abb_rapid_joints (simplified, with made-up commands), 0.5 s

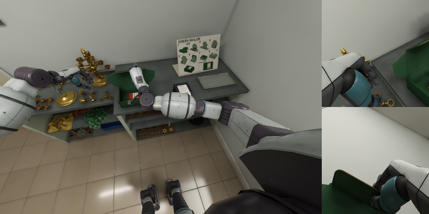R joints 56 31 -72 107 -60 -64 97, 753 13 249, 94 9 -34, 34 3 94, 0, tips 21 49 152, 30 68 155, 6 66 155. L joints 52 57 -37 99 66 -49 19, 757 316 197, 10 -29 -95, -96 22 -17, 26, tips 22 -35 153, 30 -81 155, 6 -81 155. Torso joints 530. Base. Camera 143 -17 694, 54 -13 -83, -24 -97 0
T_ROB_R: MoveAbsJ [56.2,31.5,-71.9,107.4,-60.0,-63.8,96.8], v10, fine, tool0;
T_ROB_R: g_MoveTo 0.0;
T_ROB_R: Set_thumb [21.2,48.8,152.1];
T_ROB_R: Set_index [30.3,67.5,155.0];
T_ROB_R: Set_middle [5.6,66.0,155.2];
T_ROB_L: MoveAbsJ [52.3,56.8,-37.3,99.2,65.7,-49.4,18.8], v10, fine, tool0;
T_ROB_L: g_MoveTo 26.0;
T_ROB_L: Set_thumb [21.6,-34.8,153.2];
T_ROB_L: Set_index [29.6,-80.9,154.6];
T_ROB_L: Set_middle [5.7,-81.3,154.5];
Set_torso [529.8];
Set_base [0.0,0.0,0.0];

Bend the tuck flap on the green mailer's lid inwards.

T_ROB_R: MoveAbsJ [54.1,29.5,-74.5,99.0,-76.4,-66.1,109.2], v80, fine, tool0;
T_ROB_R: g_MoveTo 0.3;
T_ROB_R: Set_thumb [21.4,49.4,151.9];
T_ROB_R: Set_index [30.2,65.9,154.2];
T_ROB_R: Set_middle [5.6,65.3,154.9];
T_ROB_L: MoveAbsJ [52.4,56.7,-37.3,99.0,65.8,-49.5,18.6], v10, fine, tool0;
T_ROB_L: g_MoveTo 25.9;
T_ROB_L: Set_thumb [21.7,-34.4,153.2];
T_ROB_L: Set_index [30.1,-81.1,154.7];
T_ROB_L: Set_middle [5.7,-81.9,154.6];
Set_base [0.1,0.1,0.0];
